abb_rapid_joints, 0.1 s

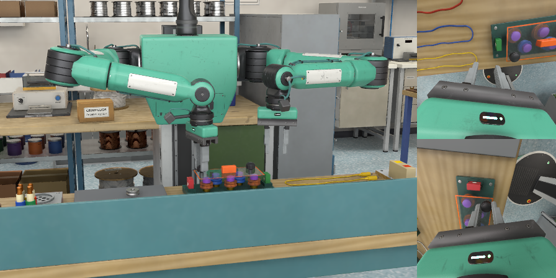R joints 96 21 -102 108 -87 79 -22, 499 -13 77, 0 0 -100, -95 -32 0, 24. L joints 89 51 -89 122 90 -91 56, 484 207 112, 0 -1 -100, -24 -97 1, 39. Torso joints 640. Base. Camera 1965 -222 500, -96 15 -23, 15 99 0
T_ROB_R: MoveAbsJ [96.5,21.0,-102.2,107.9,-87.4,78.6,-22.4], vmax, fine, tool0;
T_ROB_R: g_MoveTo 24.1;
T_ROB_L: MoveAbsJ [89.2,51.1,-88.6,121.7,90.0,-90.7,56.4], vmax, fine, tool0;
T_ROB_L: g_MoveTo 38.5;
Set_torso [639.6];
Set_base [0.0,0.0,0.0];

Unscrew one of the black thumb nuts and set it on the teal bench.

T_ROB_R: MoveAbsJ [96.0,21.2,-101.6,107.9,-87.6,79.3,-51.5], vmax, fine, tool0;
T_ROB_R: g_MoveTo 0.0;
T_ROB_L: MoveAbsJ [89.3,51.1,-88.6,121.7,90.1,-90.7,56.4], vmax, fine, tool0;
Set_base [-0.1,-0.1,0.0];
